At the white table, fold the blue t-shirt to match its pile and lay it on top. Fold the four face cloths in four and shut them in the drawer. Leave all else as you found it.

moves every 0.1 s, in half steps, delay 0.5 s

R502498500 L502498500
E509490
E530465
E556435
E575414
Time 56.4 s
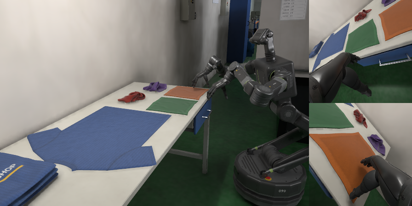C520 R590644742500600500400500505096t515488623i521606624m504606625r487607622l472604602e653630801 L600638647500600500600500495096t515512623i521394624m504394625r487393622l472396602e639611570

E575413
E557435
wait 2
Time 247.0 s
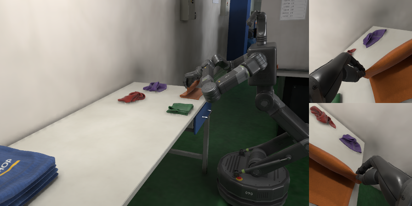C520 R586634752478597512414475544000t516541625i523553627m507552626r488547622l472549609e666619793 L559633701477597512586526455000t518458625i522446627m505449626r488453622l472452609e581617609

R523524487497498493500 L523524487497500493500
R513512494 L512512492498500495500
R504504498499500498500
L502500499
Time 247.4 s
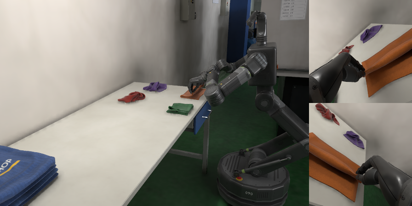C520 R594642748478597512414475544000t516541625i523553627m507552626r488547622l472549609e671623793 L568642696478597511586525456000t518458625i522446627m505450626r488453622l472452609e585621604

hold
R502498499
hold
R502498499499500498500t504537479i496477489m498488493r500501500l500502500 L502498499499500498500t503463479i497526488m500510493r499498500l500498500
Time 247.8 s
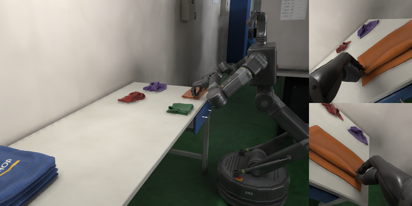C520 R599648745482598509413479544000t516541625i523553627m507552626r488547622l472549609e674626792 L572648694482598510587521456000t518458625i522446627m505450626r488453622l472452609e588624602

R504498498498500495500t501519490i498492496m498497496r499508501l499508501 L504498498498500495500t500481491i498512495m499500497r499492500l499493501
R504496498496500491500t499496498i499508500m497509499r500513501l499514501 L504498498496500491500t498505498i499495498m499489499r500485500l499482501
R504496498495500489500t499487500i499511499m498513500r500516500l500517500 L504498498493500490500t497514500i500490499m500487500r500484500l500483500
R504496498495500489500t499485500i498511498m498513500l501511499 L504496498493500490500t498516500i500487499m501484501l501487499
R504496498496500491500t499488501m499508500r500507499l501506499 L504496500495500489500i500491499m501490501r500494500l501495499
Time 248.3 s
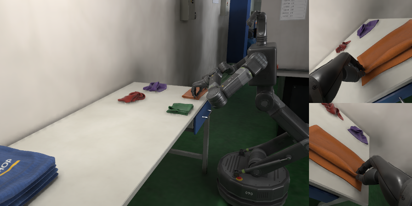C520 R599648745482598509413480544000t516541625i523553627m507552626r488547622l472549609e673626792 L573648694482598509587520455000t518458625i522446627m505450626r488453622l472451609e588624602

R505496498494500492500t500496500i499502500m500502500 L504496500495500489500t500504500i500498499m500496500
R505496498493500490500r500501500 L505498498495500489500t500500501i500502500m500501500
R504496498495500489500t500501500m500499500 L504496498496500491500
R504498498496500491500m500499500 L504498498496500491500t500499500
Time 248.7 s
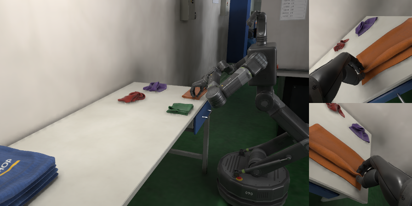C520 R599648745488599506412487545012t515535624i522562626m505562625r488562622l471564610e672625792 L573648693488599506588513455011t515466624i521439626m504440625r487438622l472435610e587623603

R507498497496500491500 L507498497494500492500
R511498495 L511498495495500494500
R516496491498500495500 L518496492498500495500
R525496487498500495500e498496501 L524496489498500495500e498494496
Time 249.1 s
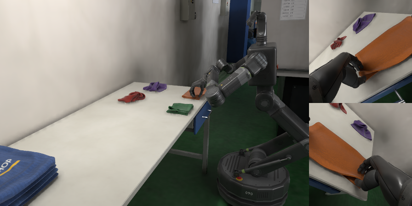C520 R600648744495600502411495545024t515527624i521566625m504566625r487566621l472568609e671625792 L574648693496600502589505455024t515473624i521434625m504434625r487434622l472432609e586622605

R528494485498500495500 L528494485498500495500
R527490488498500496500 L526488486
R522482490 L523482487499500498500
R514474492e488488503 L515474493
